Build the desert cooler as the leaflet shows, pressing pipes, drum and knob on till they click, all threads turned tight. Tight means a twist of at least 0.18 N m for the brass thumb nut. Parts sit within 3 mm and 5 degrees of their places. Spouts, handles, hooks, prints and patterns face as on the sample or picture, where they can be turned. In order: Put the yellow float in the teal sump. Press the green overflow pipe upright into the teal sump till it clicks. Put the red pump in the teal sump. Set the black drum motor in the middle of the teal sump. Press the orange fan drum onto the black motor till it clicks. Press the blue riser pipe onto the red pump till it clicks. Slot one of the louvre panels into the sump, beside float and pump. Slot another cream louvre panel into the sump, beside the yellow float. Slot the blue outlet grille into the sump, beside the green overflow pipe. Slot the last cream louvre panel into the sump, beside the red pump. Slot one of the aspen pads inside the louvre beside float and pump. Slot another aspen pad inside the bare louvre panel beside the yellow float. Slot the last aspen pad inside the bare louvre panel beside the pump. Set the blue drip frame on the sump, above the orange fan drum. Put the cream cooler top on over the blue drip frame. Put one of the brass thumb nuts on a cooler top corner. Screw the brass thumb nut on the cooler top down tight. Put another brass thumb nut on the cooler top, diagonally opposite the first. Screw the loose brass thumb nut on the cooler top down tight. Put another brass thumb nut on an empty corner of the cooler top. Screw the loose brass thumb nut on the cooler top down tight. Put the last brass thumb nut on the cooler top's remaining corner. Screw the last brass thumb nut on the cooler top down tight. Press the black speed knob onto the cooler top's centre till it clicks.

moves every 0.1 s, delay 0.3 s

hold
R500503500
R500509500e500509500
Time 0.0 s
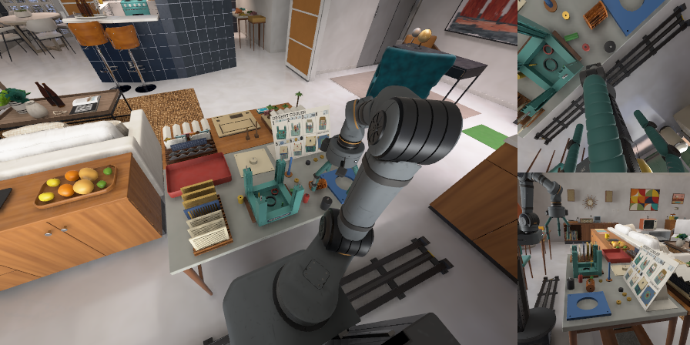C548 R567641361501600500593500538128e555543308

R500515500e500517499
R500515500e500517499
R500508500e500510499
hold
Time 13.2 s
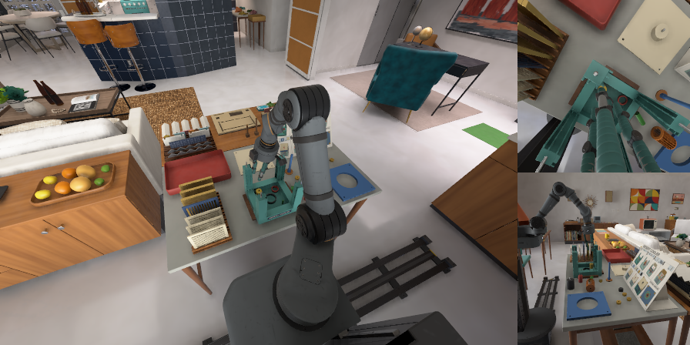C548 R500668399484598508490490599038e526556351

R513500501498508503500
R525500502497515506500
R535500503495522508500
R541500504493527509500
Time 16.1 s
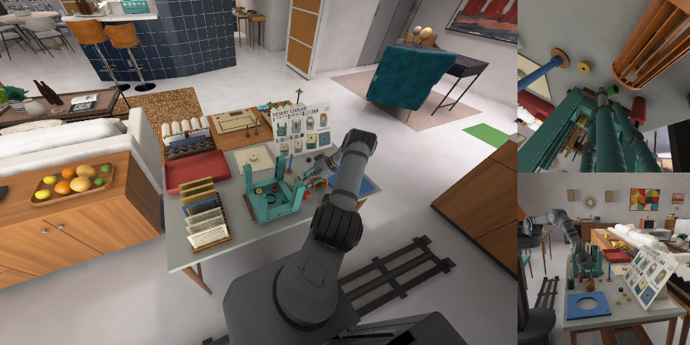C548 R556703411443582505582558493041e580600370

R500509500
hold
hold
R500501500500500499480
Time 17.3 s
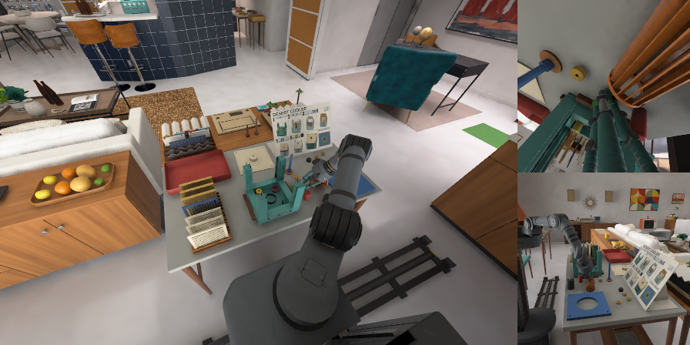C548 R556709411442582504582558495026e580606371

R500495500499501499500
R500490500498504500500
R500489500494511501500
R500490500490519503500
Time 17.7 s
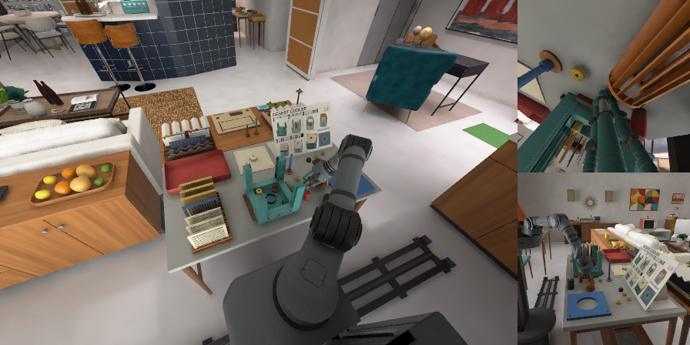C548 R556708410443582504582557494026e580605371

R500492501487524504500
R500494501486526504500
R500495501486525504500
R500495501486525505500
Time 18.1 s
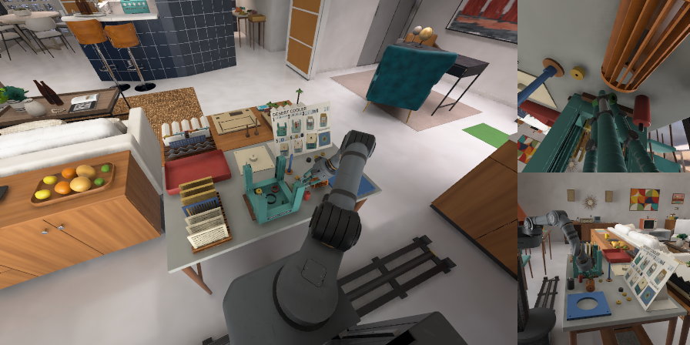C548 R556704411441581508574557466026e580600370

R501495501486526505500
R501495500486526506500
R500495500485526507500
R501496501485525507500
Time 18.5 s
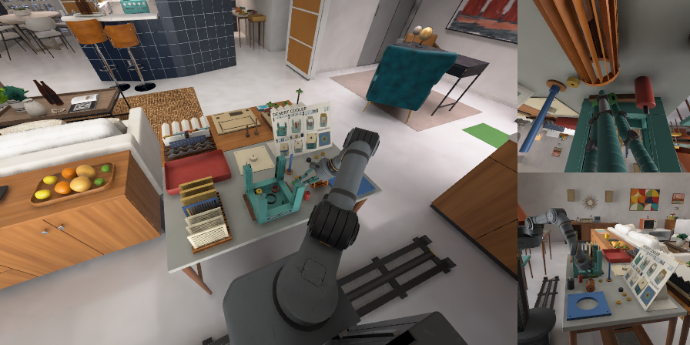C548 R556701411440579514550550429026e581597368

R501496501486525507500
R501496501486525508500
R501496500485525508500
R501496501485525509500
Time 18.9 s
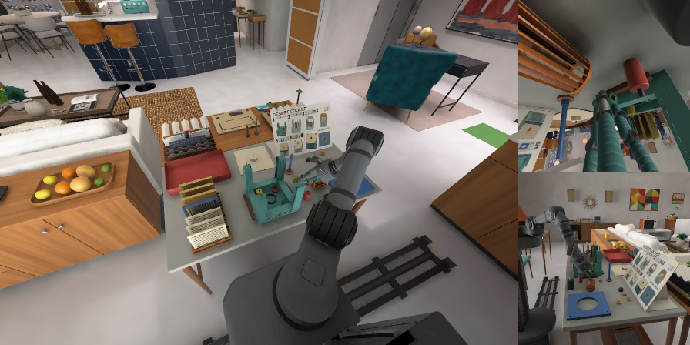C548 R556700411439577521512535407026e582595367

R502497501485524510500
R502498501485524510500
R502498501485524510500
R502497500485524511500
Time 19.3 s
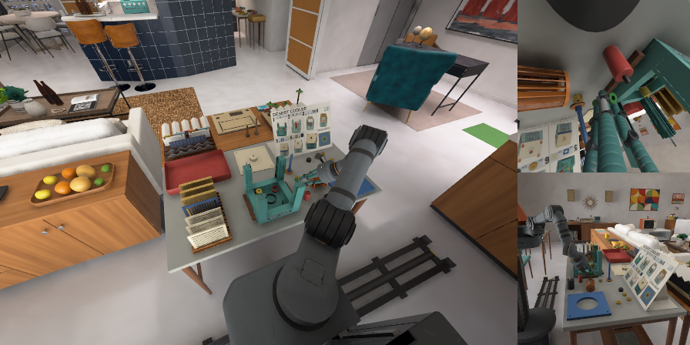C548 R557698412438574527472512405026e584594365

R502497500485523512500
R502498501485523512500
R503499501484523512500
R503499501484522513500
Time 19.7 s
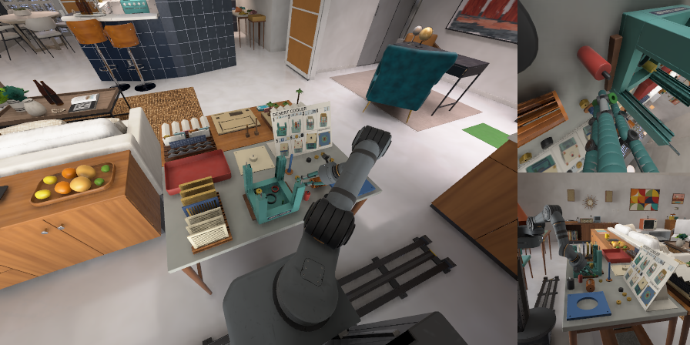C548 R557697412437570533440483422026e586593364

R503499501485522513500
R504499501485522513500
R504500500485522514500
R504500500484522515500
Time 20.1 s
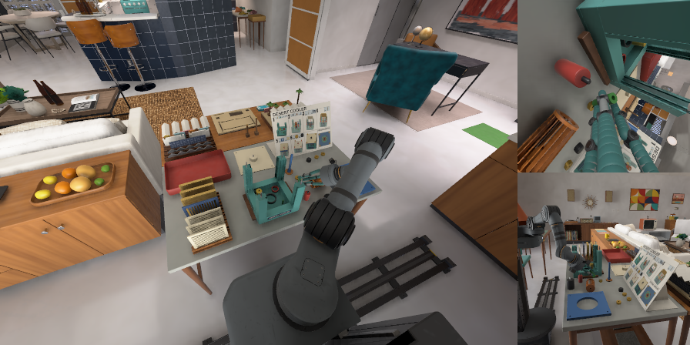C548 R559696412437567539424455453026e588594363

R504501501484521515500
R504502501484520515500
R505502501485520516500
R505502501486519516500
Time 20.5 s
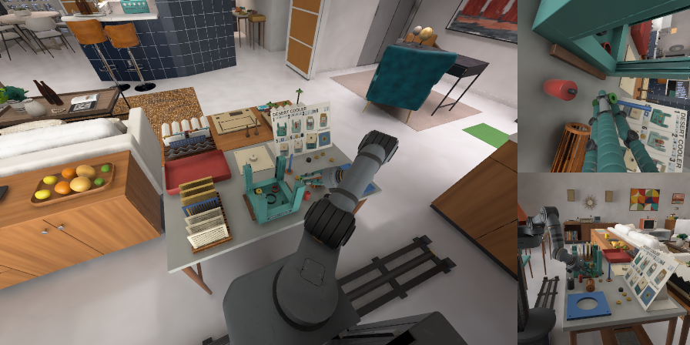C548 R560696413436563545427432493026e591596361

R505504501488516513500
R503506501490512510500
R501509500494507506500
R501509500497503503500
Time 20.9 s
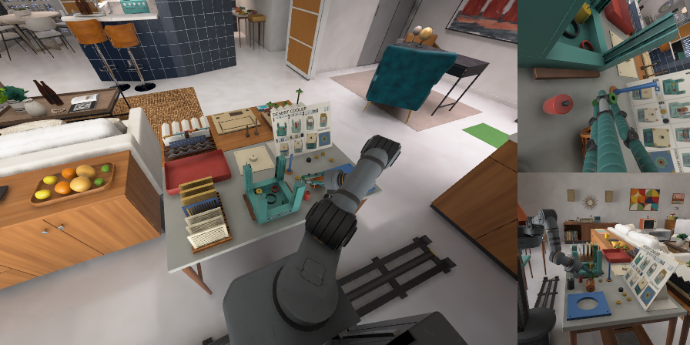C548 R562698413436558550448419527026e594600360

R501506500499502501500
hold
hold
hold
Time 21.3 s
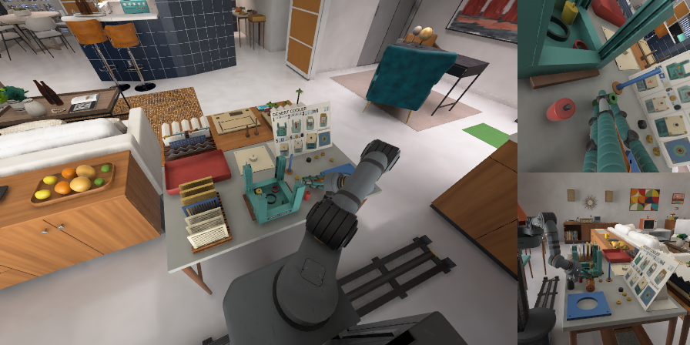C548 R563701413436557551455418536026e595604360

hold
R502503498499499499500
R504505496498499498500
R503506497
R501506499
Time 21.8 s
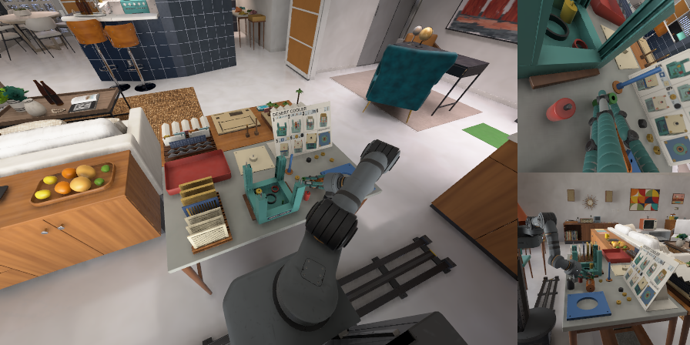C548 R563701413436558551455418536026e595604360

R500505500
hold
hold
hold
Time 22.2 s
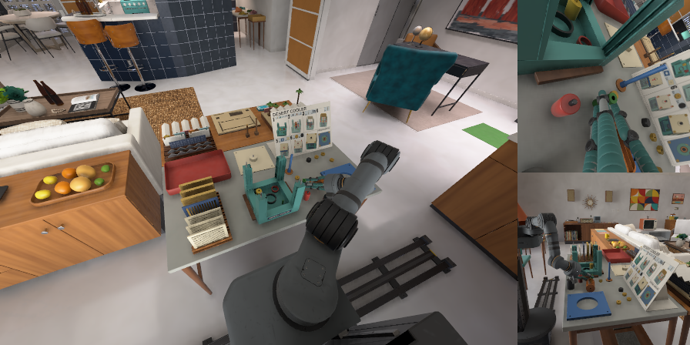C548 R564704412436559549453420537026e595605360

R500500500
R500501500
hold
hold
R500501500500500500516
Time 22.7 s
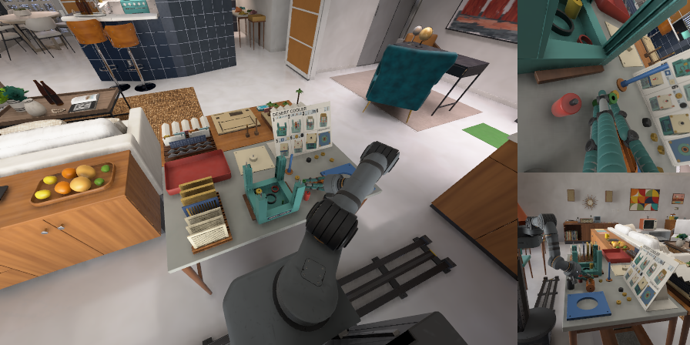C548 R564704412437559549453420537026e595605360

hold
hold
hold
R500499500
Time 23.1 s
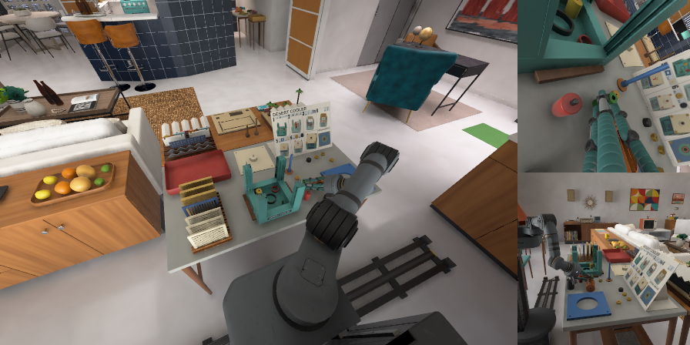C548 R564705412436559549453420537034e595606360

R500494500
R500487500499500499500
R500480499498497494500
R500476499497493487500
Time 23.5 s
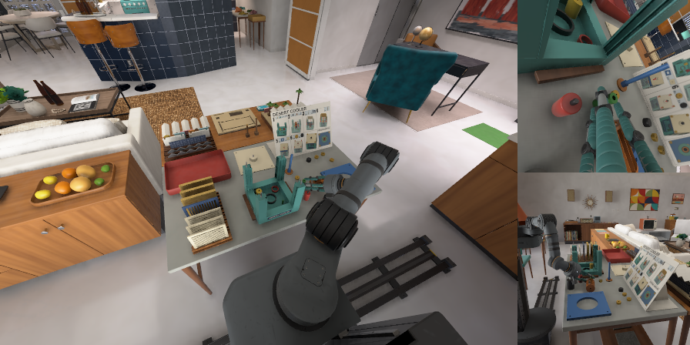C548 R564704412437559549453420537042e595605360

R498480500494489481500
R496487501492486478500
R496490503491484477500
R496491504490482477500
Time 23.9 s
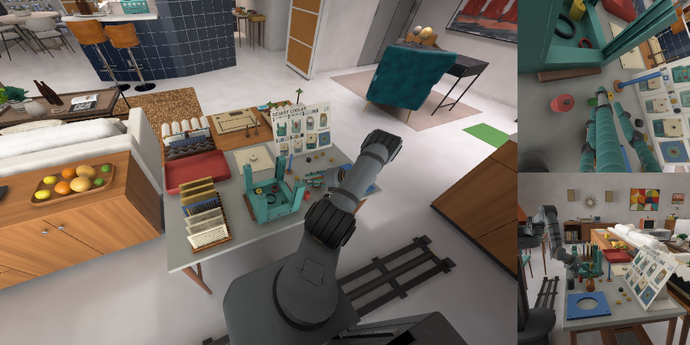C548 R564695412444572541437431536042e587589361

R495491506489481478500
R495492507488481479500
R495492506487482481500
R496493506487483483500
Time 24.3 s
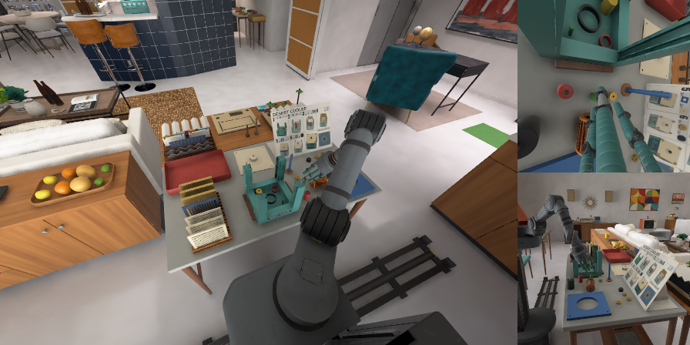C548 R562690413464592517411461523042e570578366

R497499505488485485500
R498505504490488489500
R499509502494493494500
R500510501
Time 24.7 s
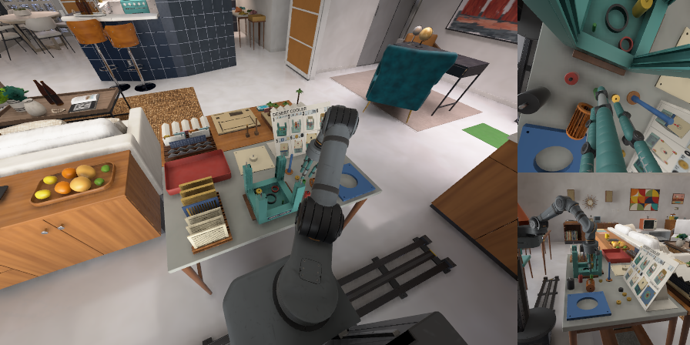C548 R561687416487599494401488503042e556582373

R501506499
hold
hold
hold
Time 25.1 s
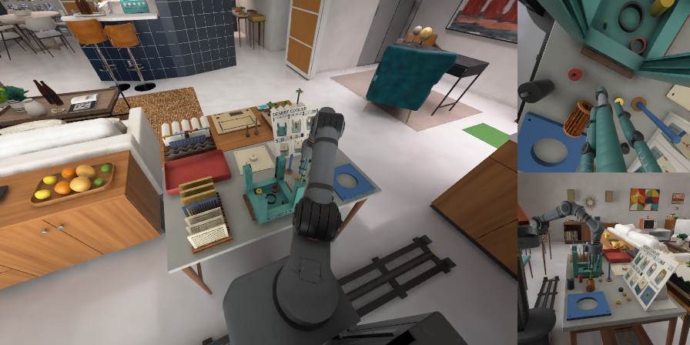C548 R560691416493599487400493498042e553587376

R502505499
R503510498
R503517497
R503520497
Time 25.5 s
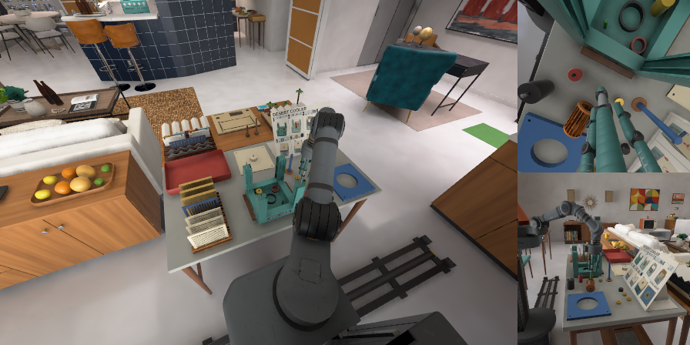C548 R561691416493599488400493498042e553588376

R501517497
R500510499
R500505499
R500501500
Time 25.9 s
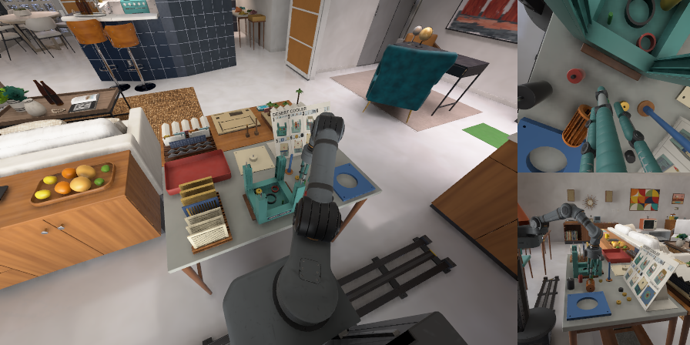C548 R562699415493599487400493498042e554591378

hold
hold
R500500500500500500475
hold
hold
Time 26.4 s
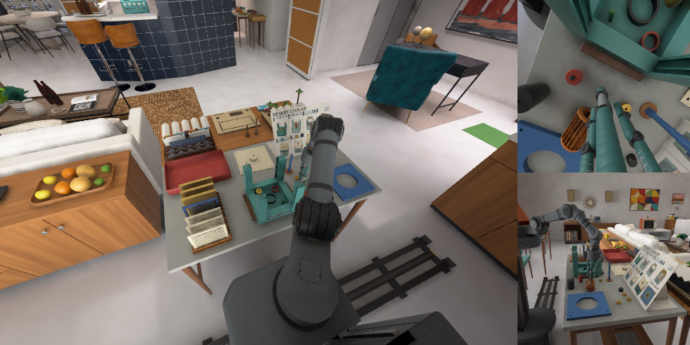C548 R562700415493599488400493498042e554592378

hold
hold
hold
hold
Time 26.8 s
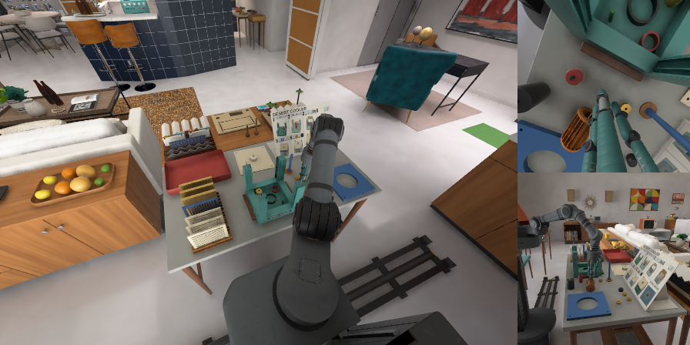C548 R562700415493599488400493498022e554592378

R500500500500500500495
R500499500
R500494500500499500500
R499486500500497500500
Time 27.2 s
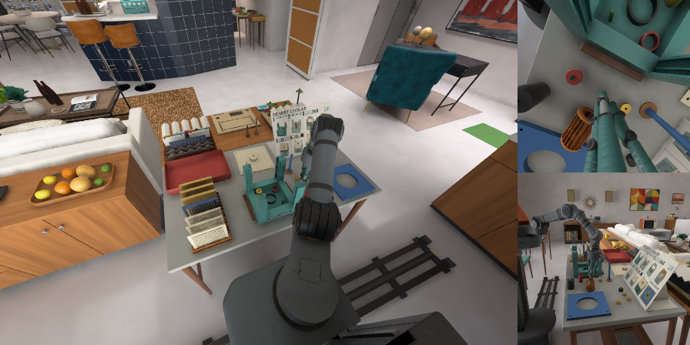C548 R562700415493599488400493498021e554592378

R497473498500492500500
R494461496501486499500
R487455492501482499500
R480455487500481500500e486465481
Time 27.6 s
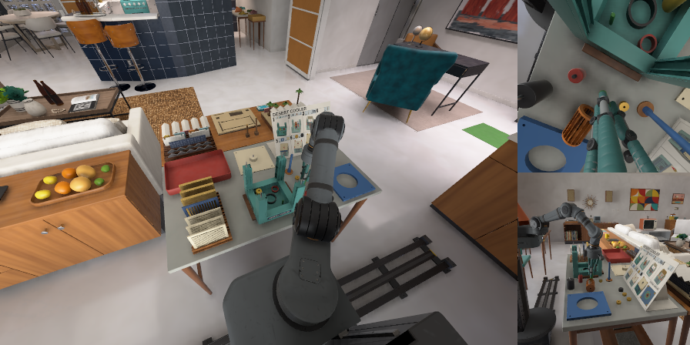C548 R561694414494599488401493492020e553587376

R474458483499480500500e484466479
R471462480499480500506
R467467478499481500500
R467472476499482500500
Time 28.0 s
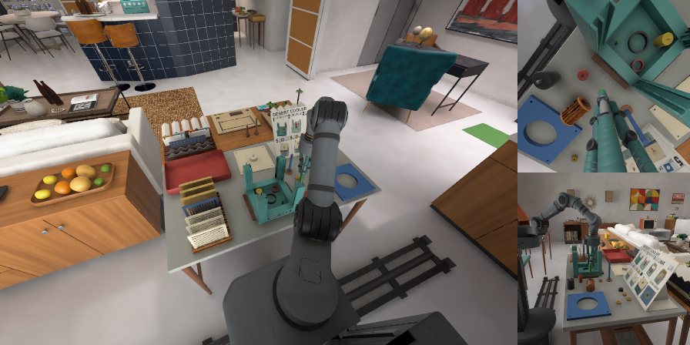C548 R553674410498599489407494464019e547571368

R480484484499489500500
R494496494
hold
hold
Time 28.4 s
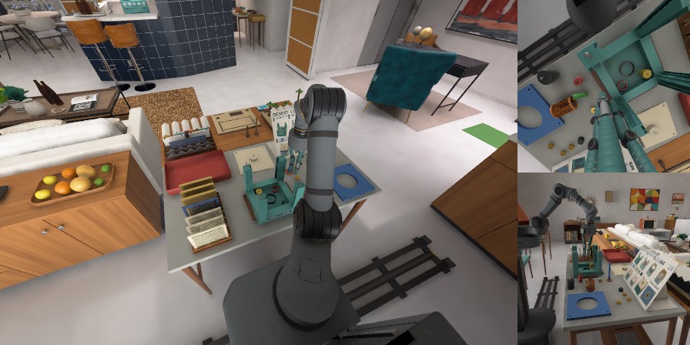C548 R542662402502599489418495443018e539560358

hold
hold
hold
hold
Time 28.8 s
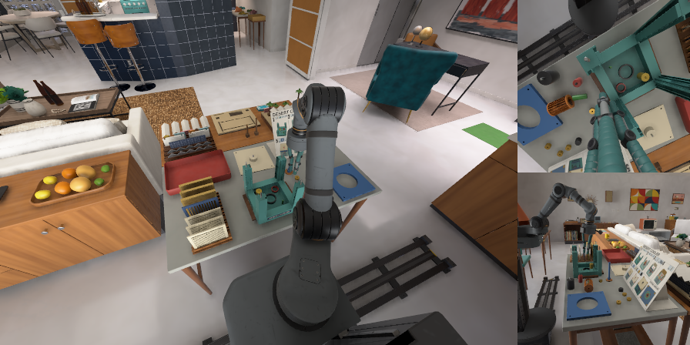C548 R541663401501599488418494443018e539560358

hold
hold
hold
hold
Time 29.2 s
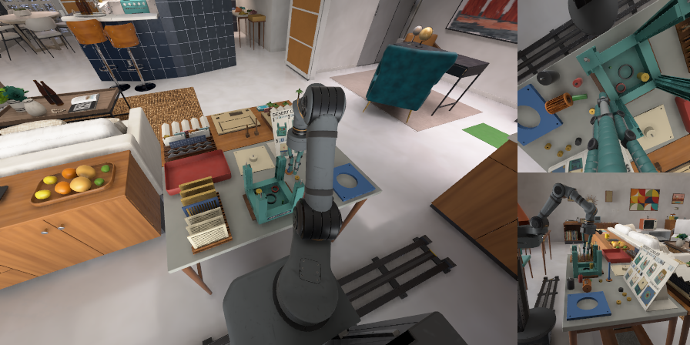C548 R542663401501599488418494443018e539560359

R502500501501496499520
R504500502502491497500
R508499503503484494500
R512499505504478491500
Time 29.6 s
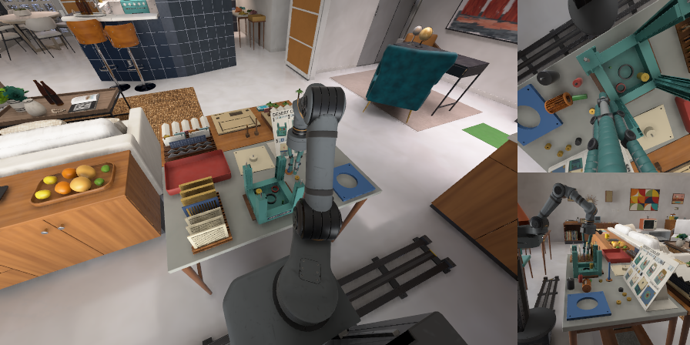C548 R542663401502599489419495441019e538560358

R514499506504474489500
R515499507503472488500
R515499507502471486500
R515498507500472485500
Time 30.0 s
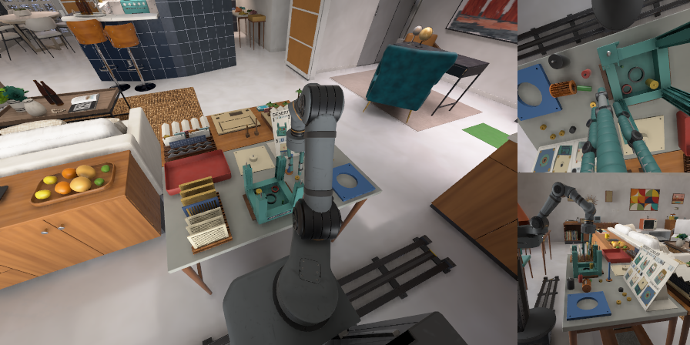C548 R547663403516599497441507419038e536558356

R515499507499472485500
R516501507498473484500
R516503506496474483500
R515505507494474482500
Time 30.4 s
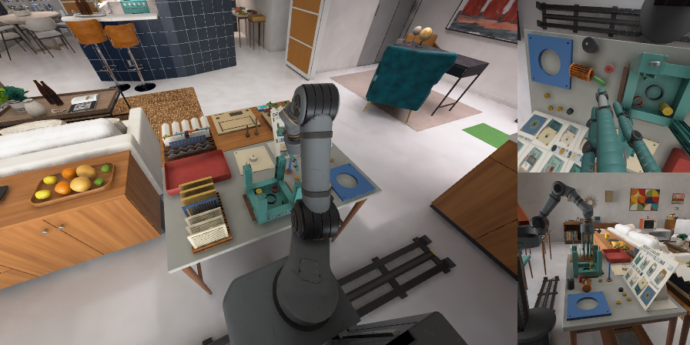C548 R553662407536593509484516403038e532556354

R515510507493475481500
R515518506493477481500
R511532505495484486500
R507546503498491492500
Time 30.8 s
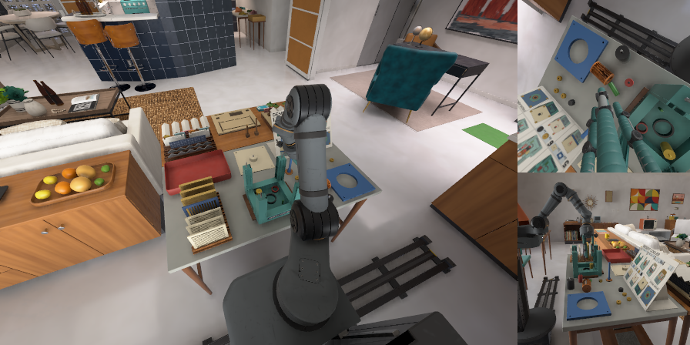C548 R560665410553582520527506404038e527559357

R504553501499497496500
R501551500
R500544500
R500536499
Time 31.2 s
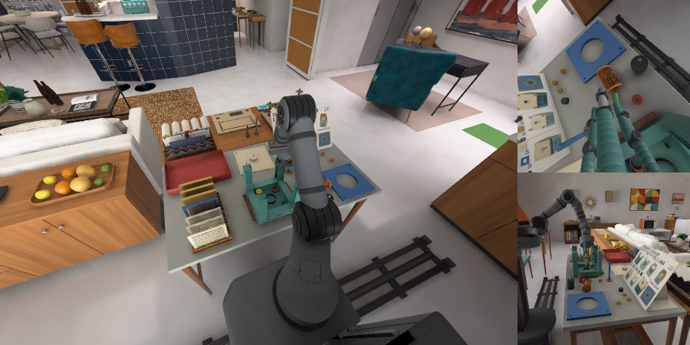C548 R563683411561575525542495410038e523573369

R501524499
R500514500
R500506500
hold
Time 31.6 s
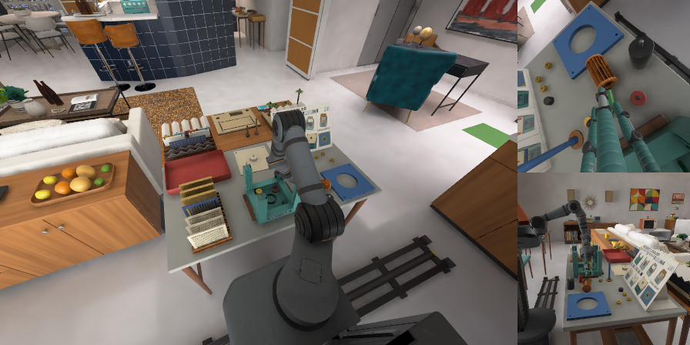C548 R563699411561575524542495409038e522587375

hold
R500500500
hold
hold
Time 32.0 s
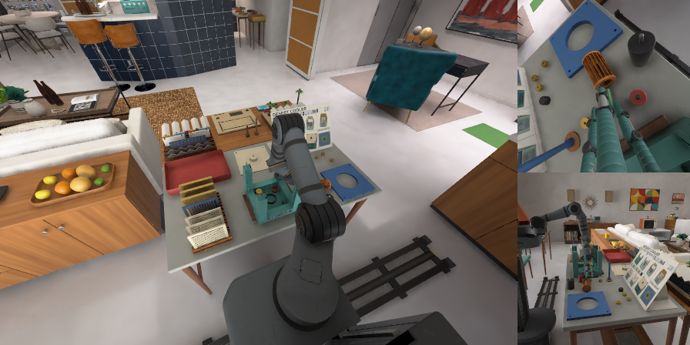C548 R563700411561575525542496409038e522588376

R500504500
R499509500
R499515500
R499518501500501500500
R500514500
R500508500
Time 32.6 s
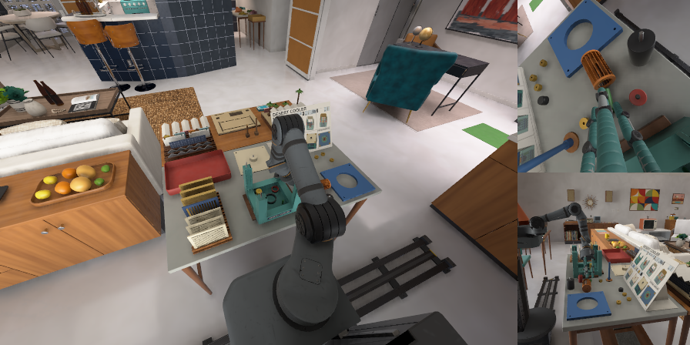C548 R563703411561575525542496409038e522592377

R500505500
hold
hold
R501503503
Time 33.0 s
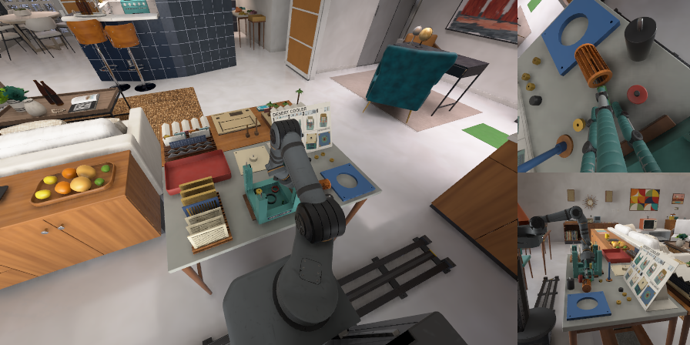C548 R563708411561575524541495409037e521595379

R501503503501499500482
hold
hold
hold
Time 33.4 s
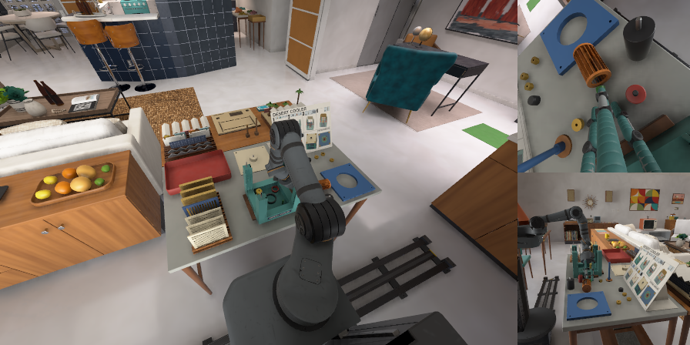C548 R563708411561575523541495409037e521595378

hold
hold
R501501501500500500492
R501495501
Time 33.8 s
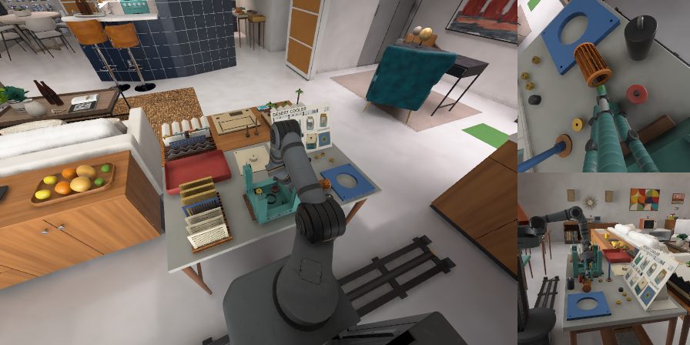C548 R563708411561575524541496409026e521595378

R501486501
R501471499
R499458499499499500500
R496453498494494497500
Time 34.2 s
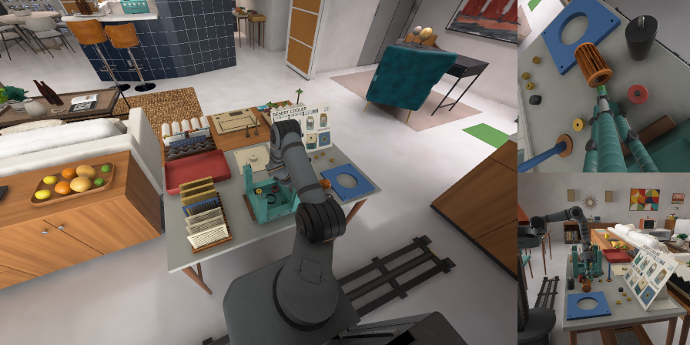C548 R563707411561575524541496409025e521593377

R492456496487488494500
R488468495481482491500
R486481494478479490500
R485490494477477490500
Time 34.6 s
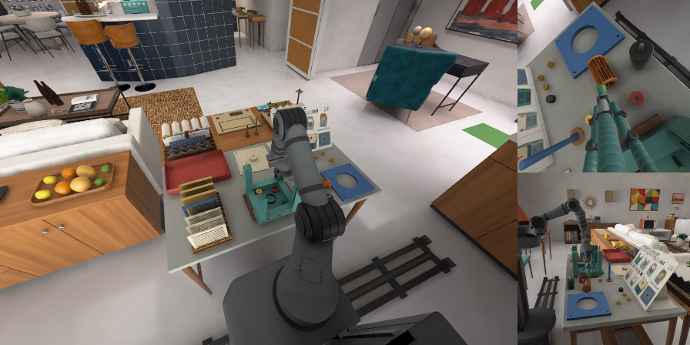C548 R561689410561576524548490413025e521576371

R485494494476477491500
R486497493476477491500
R486498493476477491500
R486498493475478492500
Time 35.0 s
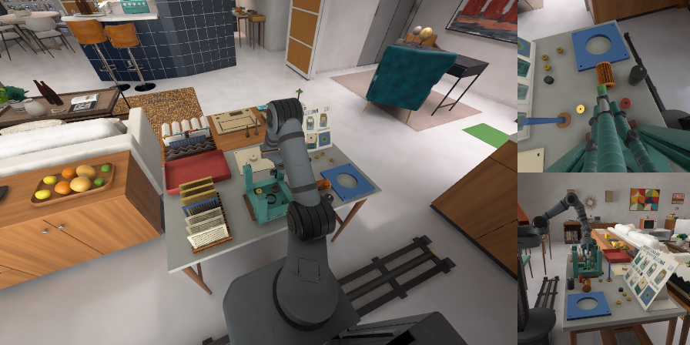C548 R556681408564574520568457441025e514573369

R486498493475478492500
R487499492475478493500
R487499492475478493500
R487499492475478493500
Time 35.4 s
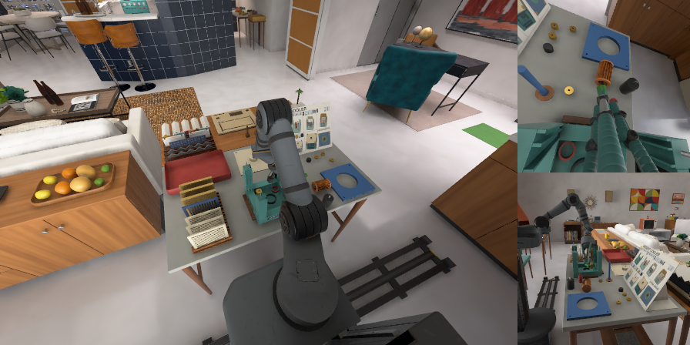C548 R549680405567572515574434486025e507573368

R487499492474478493500
R487499491474478494500
R488499491474479495500
R488499490474479495500
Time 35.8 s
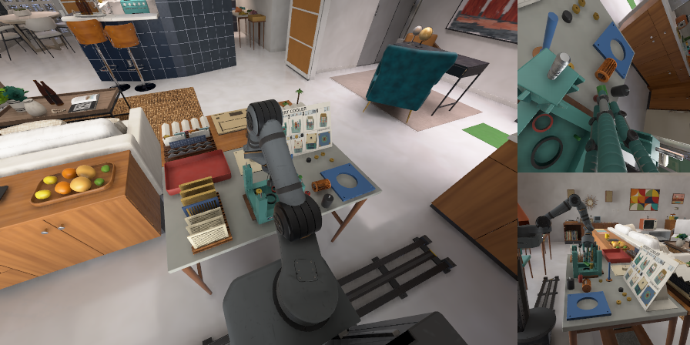C548 R544679401570570512562431537025e500575368

R488499490474479495500
R489499489473479495500
R489499489473479495500
R489500489473480496500
